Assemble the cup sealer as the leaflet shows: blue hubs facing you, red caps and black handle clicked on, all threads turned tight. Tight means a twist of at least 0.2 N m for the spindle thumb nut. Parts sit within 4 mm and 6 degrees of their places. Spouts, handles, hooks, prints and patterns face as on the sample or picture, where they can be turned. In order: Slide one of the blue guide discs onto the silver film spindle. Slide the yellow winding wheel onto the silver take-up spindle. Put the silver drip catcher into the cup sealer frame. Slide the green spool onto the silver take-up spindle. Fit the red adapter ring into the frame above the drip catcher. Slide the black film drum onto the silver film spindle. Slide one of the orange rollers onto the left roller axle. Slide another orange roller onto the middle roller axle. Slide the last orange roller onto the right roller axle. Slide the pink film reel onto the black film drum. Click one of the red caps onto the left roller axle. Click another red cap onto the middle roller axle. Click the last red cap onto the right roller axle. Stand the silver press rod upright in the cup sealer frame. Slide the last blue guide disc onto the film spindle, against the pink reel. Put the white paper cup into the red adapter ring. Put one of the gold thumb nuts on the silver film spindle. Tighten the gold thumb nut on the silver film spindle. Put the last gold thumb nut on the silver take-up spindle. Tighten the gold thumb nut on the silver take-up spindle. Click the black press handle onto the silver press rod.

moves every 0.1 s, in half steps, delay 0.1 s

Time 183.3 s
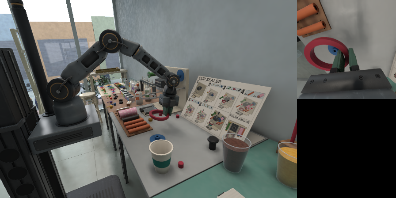C519 R516583433485599502595514528015e456483421

R442468584494536499500
R451472591497536494500
R460476596499534490500
R464478597500532488500
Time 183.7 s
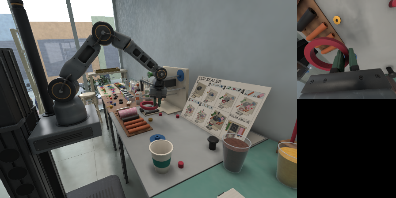C519 R506577450489599503599511504015e448477427

R462480598503530490500
R458480596505530493500
R456480594505532495500
R458480596504532498500
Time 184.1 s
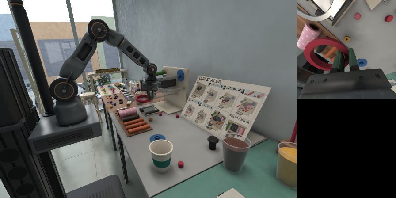C519 R496572474498600507597503478015e438472436

R472482594502534500500
R492482592498536500500
R522488578494532501500
R548496560490528499500
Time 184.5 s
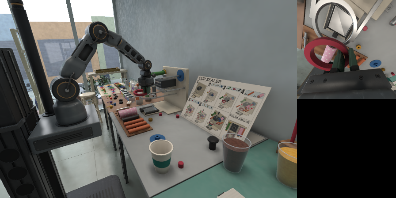C519 R494568494501600505589502454015e437475445

R553510537490522499500
R541520521492516499500
R523522509496508499500
R510516503
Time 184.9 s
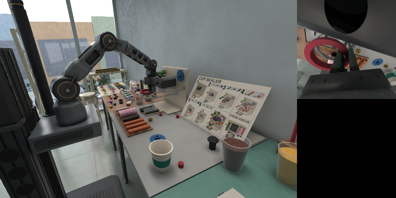C519 R503572500501600498582498443015e444485451

R504508499
hold
R500502500
hold
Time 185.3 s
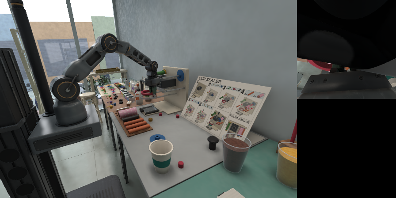C519 R504573500502600499582498443015e444485451

hold
hold
R500506498
R500514498
R500518498500502500500
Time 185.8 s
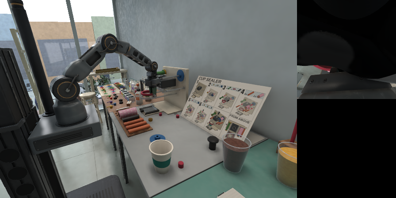C519 R503574500502600499582498443015e444486452

R500518498
R500516500
R500514500
hold
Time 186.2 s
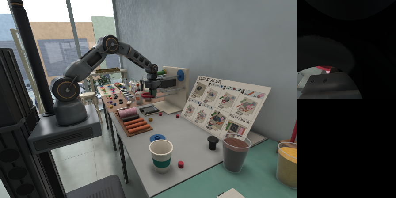C519 R503579500502600498582498442015e445487452

hold
R500500500
hold
R500500500500500500511
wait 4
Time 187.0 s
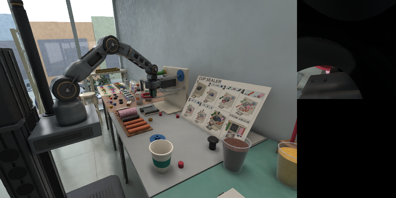C519 R503579500502600499582498442023e446488452

hold
hold
hold
R500488500
R498476500
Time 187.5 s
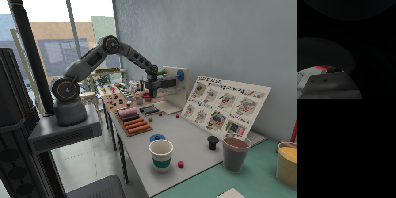C519 R503578500502600498582498442026e445487452

R496462501
R490456497502502502516
R466462488509508505500
R438472476515516510500
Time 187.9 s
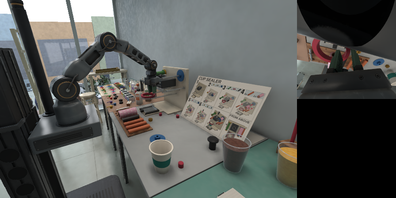C519 R500570499500600501580501440026e441481449

R419488468522522511500
R413506467523524509500
R415520465523526507500
R416526462522528501500
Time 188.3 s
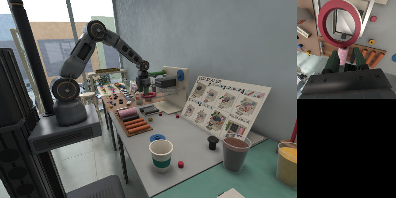C519 R481570492495598519568517429042e431469440

R424536459519528493500
R432548456514526486500
R441558451503524479500
R451562446495524476500
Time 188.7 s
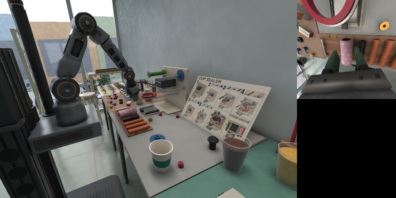C519 R466580482510595529554519418042e424464435

R460562441489520477500
R470556441485516480500
R482548452486512484500
R491540465488508487500
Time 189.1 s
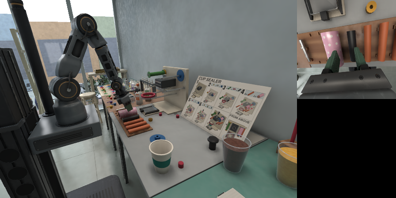C519 R460592471528594519545504411042e424466440

R495530480
R499520492498500498500
R502510498
R502504500
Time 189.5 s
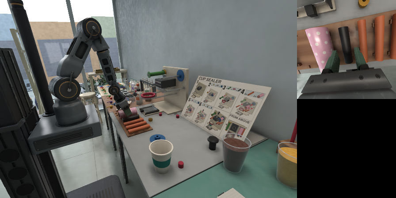C519 R459597468531594515544500410042e427468443

hold
hold
hold
R502506502
R504514503
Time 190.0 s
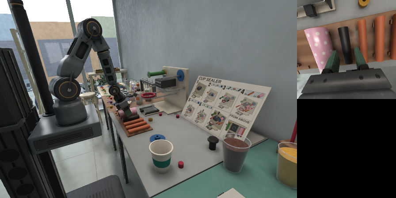C519 R459598468531594515544500410042e428469444

R507526505
R509534505
R509536505
R506530503
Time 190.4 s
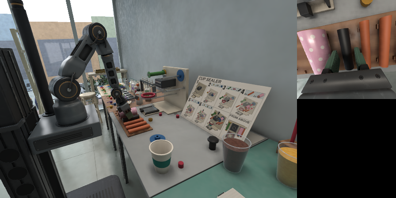C519 R461605469531594515544500410042e433475448

R502520502
R500512500
R500506500
hold
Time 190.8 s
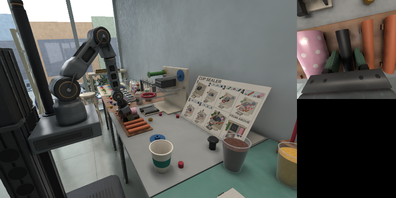C519 R462608470531594515544500410042e435477451

hold
R500500500500500500479
hold
hold
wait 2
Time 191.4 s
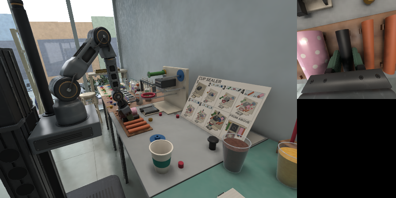C519 R462608470531594515544500410030e435477451

hold
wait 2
R500488500
R500472500
R504456501502502502500
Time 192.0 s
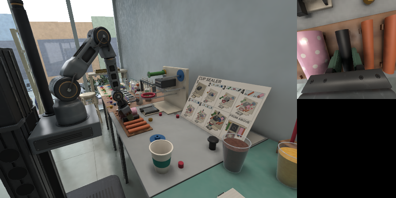C519 R462606470531594515544500410030e433475449

R511442505504504503500
R529428508511508511500
R548418512518514518500
R558412513521516520500
